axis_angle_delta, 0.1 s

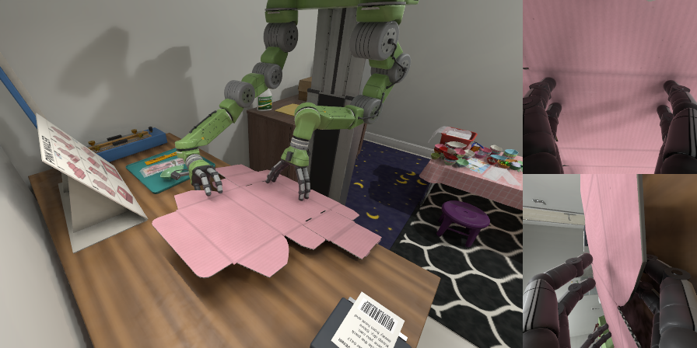R 694 45 839, 27 93 -25, 7 -28 -96, 40, tips 18 -28 147, 18 28 147, -18 28 146, -18 -28 147. L 444 137 791, 34 0 -94, -1 100 0, 126, tips 18 74 146, 18 -74 146, -18 -74 147, -18 74 147. Base. Camera 999 551 1287, -60 -59 -54, -69 72 -1

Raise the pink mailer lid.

right position: 0.2 0.0 0.6; rotation: 0.02 -1.00 0.04 0.7; gripper: 4.0; thumb: 0.0 0.0 0.0; index: 0.0 0.0 0.0; middle: 0.0 0.0 0.0; ring: 0.0 0.0 0.0
left position: 0.1 0.0 -0.1; rotation: -0.16 -0.92 -0.36 0.2; thumb: 0.0 -0.2 0.0; index: 0.0 0.3 0.1; middle: 0.0 0.1 0.0; ring: 0.0 -0.1 0.0
base: 0.0 0.0 0.0
